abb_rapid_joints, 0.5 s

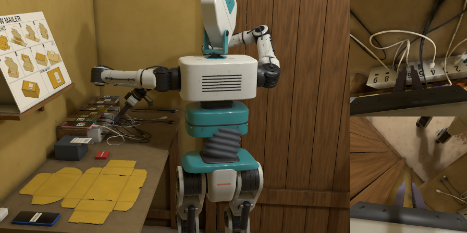R joints 121 12 -118 87 115 -65 39, 511 -20 153, 17 8 -98, -44 90 0, 20. L joints 92 68 -111 121 50 -101 132, 407 468 49, 16 64 -75, -97 23 0, 15. Torso joints 361. Base. Camera -1630 354 703, 95 -9 -31, -10 -99 -2
T_ROB_R: MoveAbsJ [120.7,12.3,-118.4,87.3,115.2,-64.7,39.2], vmax, fine, tool0;
T_ROB_R: g_MoveTo 19.7;
T_ROB_L: MoveAbsJ [91.7,68.2,-110.7,120.8,49.5,-101.3,131.9], vmax, fine, tool0;
T_ROB_L: g_MoveTo 14.7;
Set_torso [360.5];
Set_base [0.0,0.0,0.0];

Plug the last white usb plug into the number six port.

T_ROB_R: MoveAbsJ [120.6,11.9,-118.3,86.9,115.3,-64.9,39.1], vmax, fine, tool0;
T_ROB_L: MoveAbsJ [91.2,69.4,-111.2,119.1,47.0,-100.4,130.4], vmax, fine, tool0;
T_ROB_L: g_MoveTo 0.0;
Set_base [0.0,0.1,0.0];
